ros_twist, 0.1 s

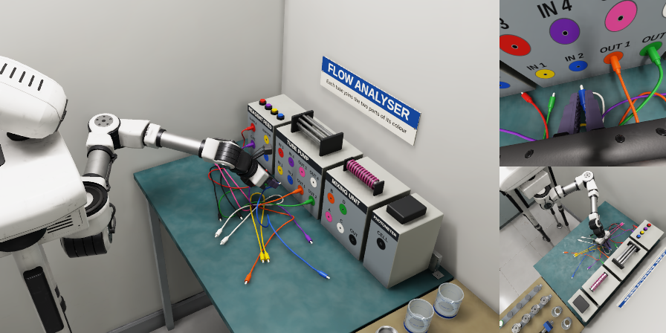R 826 96 66, 70 0 -71, 0 -100 -1, 9. Base. Camera 150 -954 1028, 40 71 -58, 87 -49 0

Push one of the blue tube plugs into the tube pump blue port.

twist: {linear: {x: 0.044, y: 0.001, z: -0.003}, angular: {x: -0.03, y: -0.02, z: 0.02}}
gripper: {position: 0.000}
cmd_vel: {linear: {x: 0.000, y: 0.000}, angular: {z: 0.00}}
